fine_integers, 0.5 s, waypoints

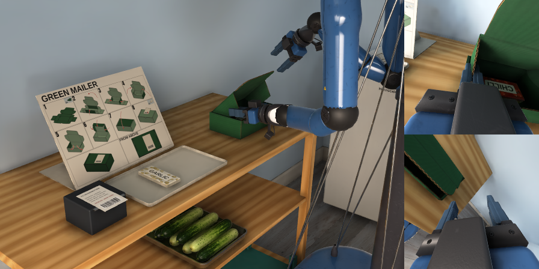R 452 -128 242, 68 -2 -73, 66 -41 63, 68. L 486 105 95, 99 4 -16, 4 -100 4, 6. Base. Camera -524 1486 731, 59 -70 -39, -77 -64 0
45215,-12844,24172,21769,13998,8455,6808,48640,10515,9479,-23892,-862,-20376,620,0,0,0

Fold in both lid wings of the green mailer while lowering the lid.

49078,-1398,24575,19331,17891,5929,6895,48699,10518,9397,-23875,-871,-20392,0,-21,-25,-2
